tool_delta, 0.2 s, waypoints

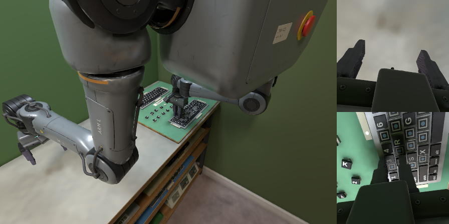R 55 570 772, 0 100 0, 80 0 -60, 22. L -452 503 430, 0 100 0, 76 0 65, 94. Base. Camera 606, 0 58 81, 100 0 0

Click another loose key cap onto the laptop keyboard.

R500500510500500500499 L500499499 B500500500
